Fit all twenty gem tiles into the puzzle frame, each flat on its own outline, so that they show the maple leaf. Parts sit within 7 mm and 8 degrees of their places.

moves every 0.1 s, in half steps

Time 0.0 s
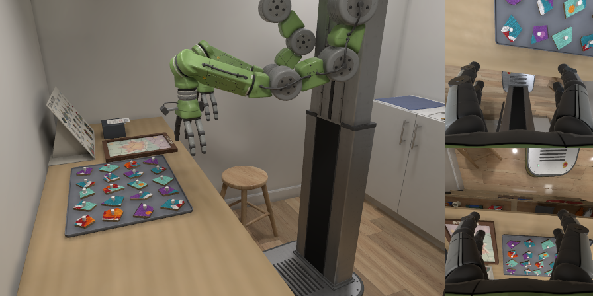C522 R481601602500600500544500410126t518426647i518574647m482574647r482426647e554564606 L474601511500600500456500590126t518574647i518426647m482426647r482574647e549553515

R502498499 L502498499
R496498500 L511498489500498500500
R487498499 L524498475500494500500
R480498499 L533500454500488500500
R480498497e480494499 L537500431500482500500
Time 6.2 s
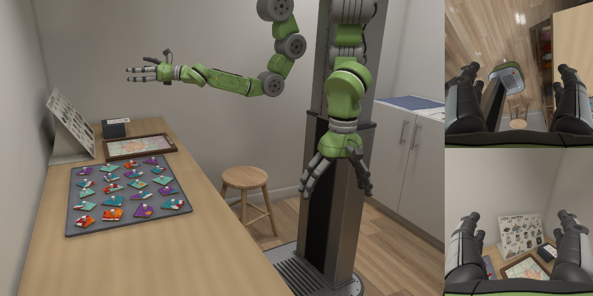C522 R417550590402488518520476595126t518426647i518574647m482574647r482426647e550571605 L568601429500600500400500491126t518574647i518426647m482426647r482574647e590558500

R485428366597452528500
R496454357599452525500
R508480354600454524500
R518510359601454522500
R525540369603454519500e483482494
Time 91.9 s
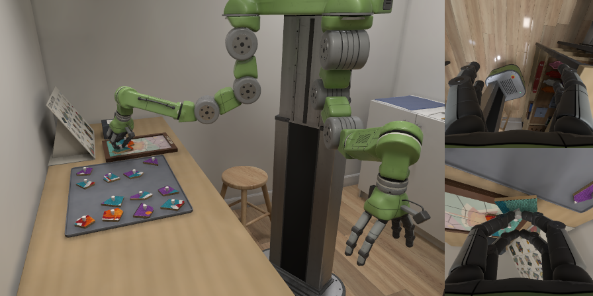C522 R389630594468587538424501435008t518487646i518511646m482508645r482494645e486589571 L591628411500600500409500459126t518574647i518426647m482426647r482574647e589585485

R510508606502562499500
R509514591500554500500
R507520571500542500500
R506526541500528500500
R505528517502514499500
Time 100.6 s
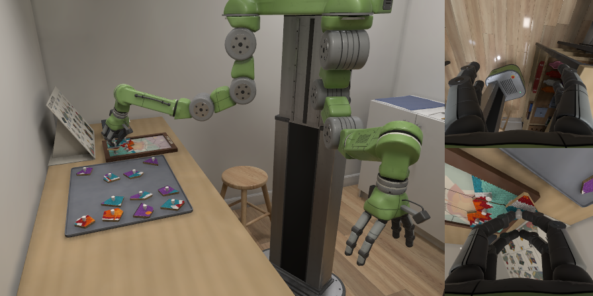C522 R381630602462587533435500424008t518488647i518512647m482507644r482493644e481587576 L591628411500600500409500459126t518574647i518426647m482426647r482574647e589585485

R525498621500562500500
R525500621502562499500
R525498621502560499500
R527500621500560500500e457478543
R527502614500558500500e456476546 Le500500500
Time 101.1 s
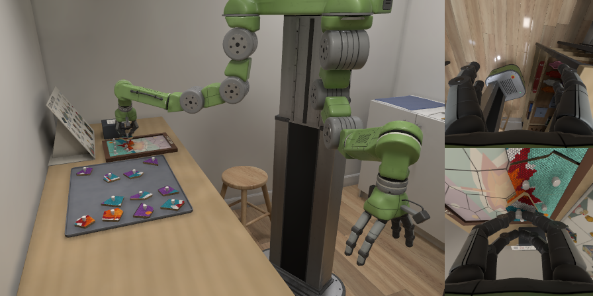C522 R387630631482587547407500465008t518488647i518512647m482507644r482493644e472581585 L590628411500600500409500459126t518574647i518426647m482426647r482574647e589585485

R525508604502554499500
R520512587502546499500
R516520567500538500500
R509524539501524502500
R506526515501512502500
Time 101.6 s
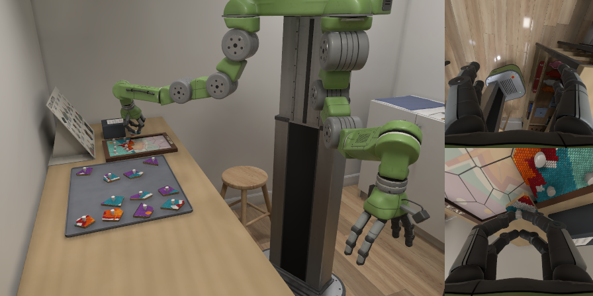C522 R393635655504587550400500508008t518488647i518512647m482507644r482493644e462575595 L590628411500600500409500459126t518574647i518426647m482426647r482574647e589585485

R503518503
hold
R502498499
hold
hold
hold
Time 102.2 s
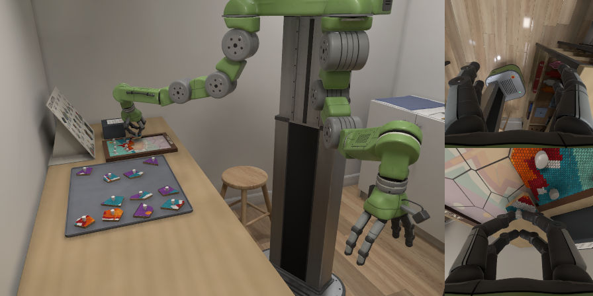C522 R393637656505587550400500509008t518488647i518512647m482507644r482493644e461575596 L590628411500600500409500459126t518574647i518426647m482426647r482574647e589585485

hold
R504498499
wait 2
R502496499
hold
R502500499
R504502499
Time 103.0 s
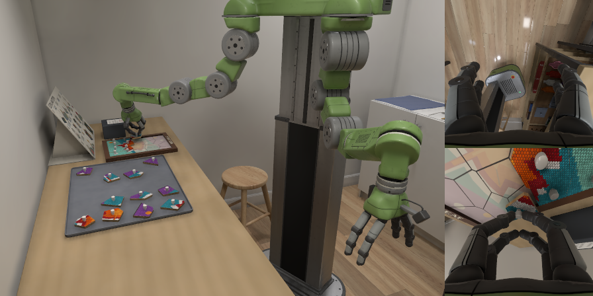C522 R393637655505587550400500509008t518488647i518512647m482507644r482493644e461575596 L590628411500600500409500459126t518574647i518426647m482426647r482574647e589585485

R504504499
R502506499
R503508501
R503508501
R500508500
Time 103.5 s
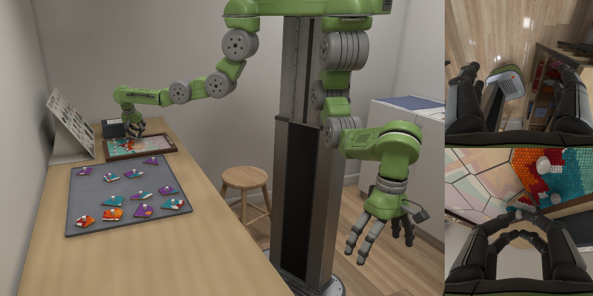C522 R393639655505587550400500509008t518488647i518512647m482507644r482493644e461576596 L590628411500600500409500459126t518574647i518426647m482426647r482574647e589585485

R497506499
R496502500
R498500501
R500500500t500502499i500496499m500499500r500501500
Rt500501500i500499500m500499500r500501500
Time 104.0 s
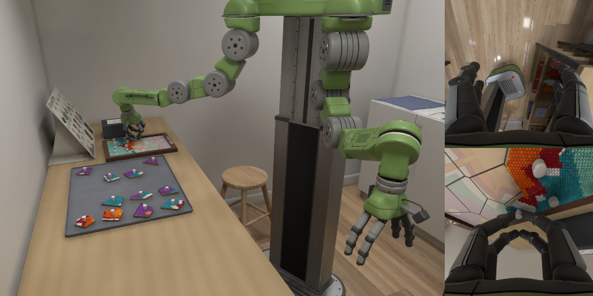C522 R392641655505587550400500509008t518488647i518512647m482507644r482493644e460575596 L590628411500600500409500459126t518574647i518426647m482426647r482574647e589585485

Rt500499500i500501500m500501500r500499500
Rt500498500i500502500m500502500r500498500
Rt500498500i500502500m500503500r500497500
Rt500497500i500503500m500504500r500496500
Rt500497500m500505501r500495501
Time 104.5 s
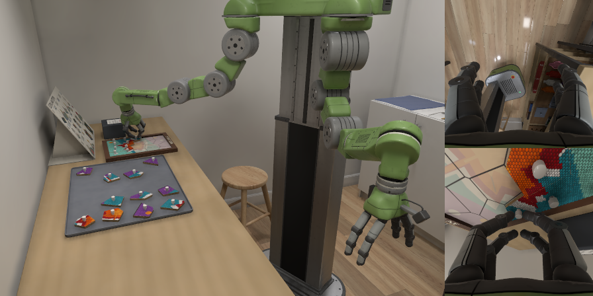C522 R392641655505587550400500509014t518485647i518515647m482510644r482490644e460575596 L590628411500600500409500459126t518574647i518426647m482426647r482574647e589585485

Rm500505502r500495502
R502488499m500505502r500495502
R504470499500498500500
R503460480500488500500
R501462448500474500500
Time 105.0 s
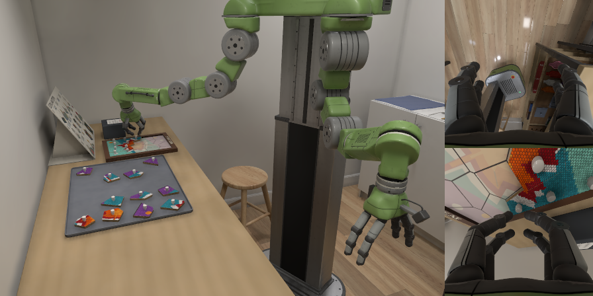C522 R392636654503587550400500506017t518483647i518517647m482516647r482484646e462575595 L590628411500600500409500459126t518574647i518426647m482426647r482574647e589585485

R502474415500462500500m500501500r500499500
R501482392500454500500
R502490376500448500500
R500496371500444500500
R501498370500444500500
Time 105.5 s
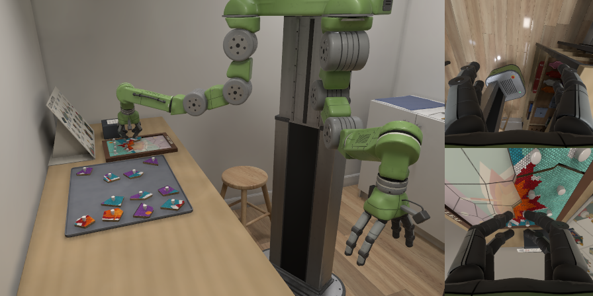C522 R391632626482586547406500465017t518483647i518517647m482517647r482483646e477585581 L591628411500600500409500459126t518574647i518426647m482426647r482574647e589585485

R501500368500444500500
R501500368499444498500
R499500369499444498500
R499500369498444501500
R501502368498444501500
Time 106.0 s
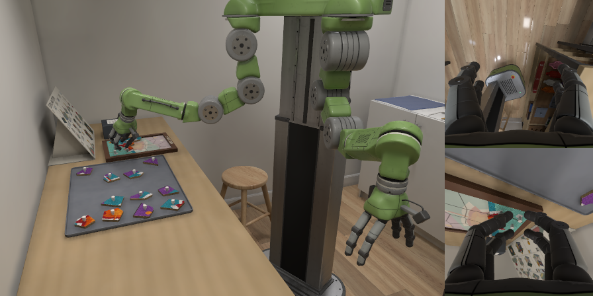C522 R390632591462586533435500424017t518483647i518517647m482517647r482483646e490590572 L591628411500600500409500459126t518574647i518426647m482426647r482574647e589585485

R501502370498444501500
R500500371500444500500
R501500370499444498500
R501500370497446499500
R501500370498446501500
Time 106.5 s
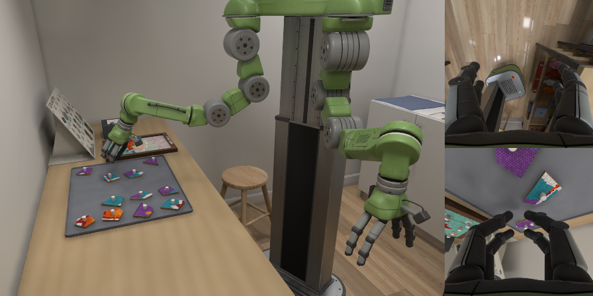C522 R390632556451587511479501402017t518483647i518517647m482517647r482483646e495591567 L591628411500600500409500459126t518574647i518426647m482426647r482574647e589585485

R501498370498444501500
R501498370497444499500
R501500370497444499500
R501500370498446501500
R502498372498446501500
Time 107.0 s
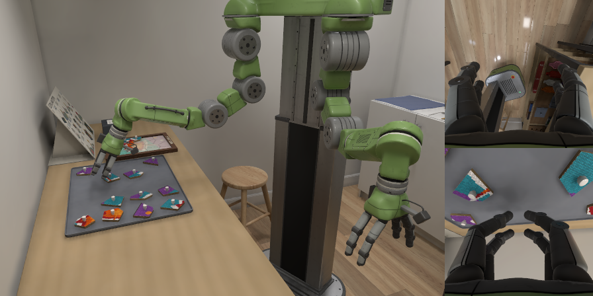C522 R390632521452587486528501404017t518483647i518517647m482517647r482483646e490590560 L591628410500600500409500459126t518574647i518426647m482426647r482574647e589585485

R504500371500444500500
R504500371497444499500
R504500371497444499500
R504500376498446501500
R504504388498452501500
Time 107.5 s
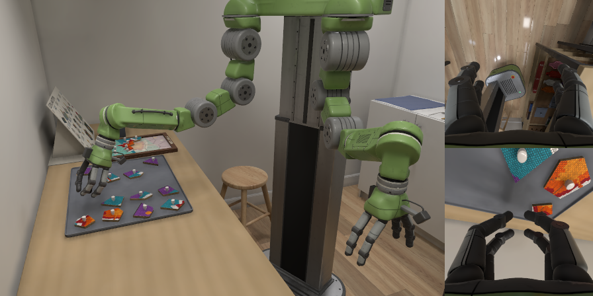C522 R392633487464587465570501429017t518483647i518517647m482517647r482483646e480585549 L591628410500600500409500459126t518574647i518426647m482426647r482574647e589585485

R505506405498458501500
R502510426500466500500
R501514448499474498500
R501514471497484499500
R503508490
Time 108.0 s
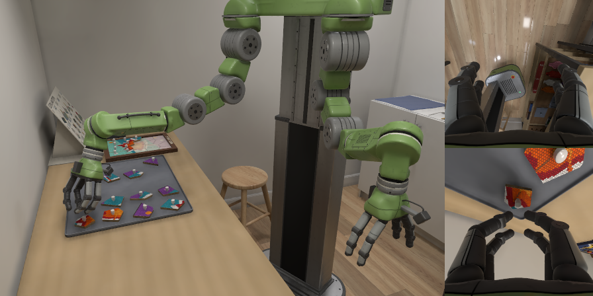C522 R393636469476587457587500450017t518483647i518517647m482517647r482483646e471580540 L591628410500600500409500459126t518574647i518426647m482426647r482574647e589585485

hold
hold
hold
R499498503
R499506503
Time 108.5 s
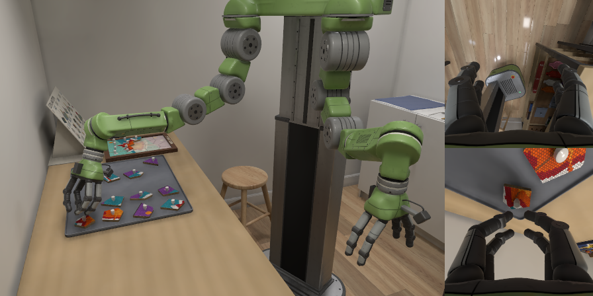C522 R393636468476586456587500452017t518483647i518517647m482517647r482483646e471580540 L591628410500600500409500459126t518574647i518426647m482426647r482574647e589585485

R497520503
R498528505
R500524504
R503518503t500506500i500494500m500495500r500505500
R503510501
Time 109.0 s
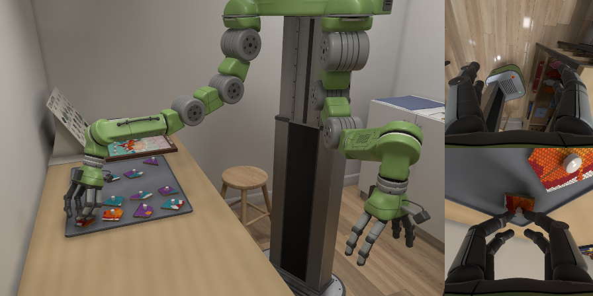C522 R392642469476586456587500451015t518484647i518516647m482516647r482484647e471581540 L591628410500600500409500459126t518574647i518426647m482426647r482574647e589585485

R503506501m500495500r500505500
Rt500503499i500495498m500496499r500504499
Rt500505497i500492496m500494497r500505497
Ri500493497m500496498r500504498
R501496502t500506498i500492498m500496499r500504499
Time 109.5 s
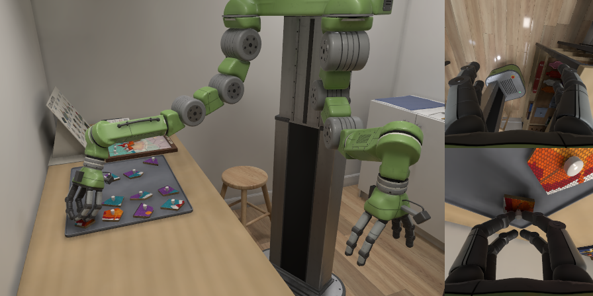C522 R392643469476586456587500451008t518488646i518512646m482508645r482492644e471581540 L591628410500600500409500459126t518574647i518426647m482426647r482574647e589585485

R501492502i500492498
R501484502
R501476502i500492497m500498499r500502499
R501466502t500505498i500493497m500499499r500501499
R501460502i500494498m500501500r500499500
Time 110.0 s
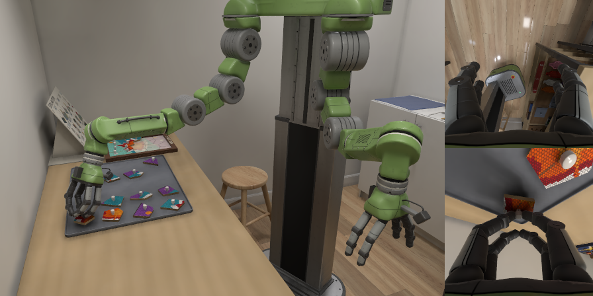C522 R392639469476586456587500451007t518488647i518512647m482507645r482493645e471580540 L591628410500600500409500459126t518574647i518426647m482426647r482574647e589585485

R501466502t500504499
Rm500499500r500501500
Rt500505498i500493497
Rm500499500r500501500
Rt500504498i500494498m500501500r500499500
